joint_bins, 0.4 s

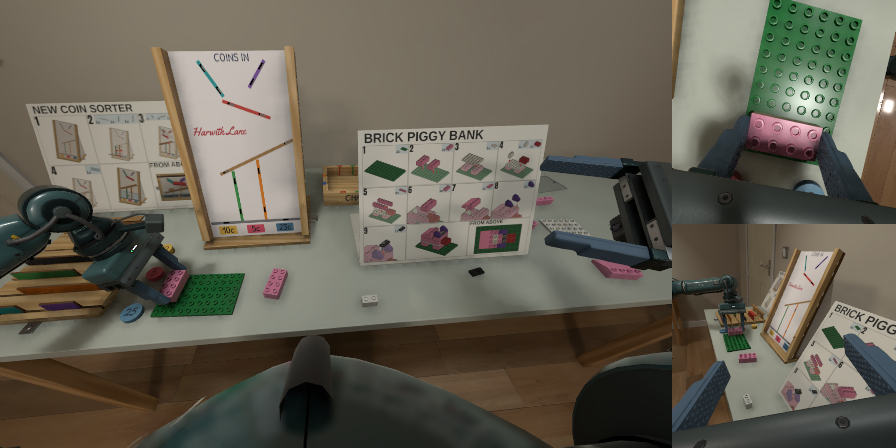R joints -19 45 55 128 -47 74 -59, 311 -301 274, 47 88 -7, 85 -43 30, 110. L joints 35 68 -32 112 -92 92 -58, 394 308 39, 0 -28 -96, -100 5 -1, 62. Torso joints 257. Base. Head -5 43. Camera 112 -7 440, 73 -6 -68, -9 -100 0

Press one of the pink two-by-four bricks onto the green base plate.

128 128 128 128 128 128 128 255 123 130 128 129 130 124 125 121 128 128 128 128 128 128
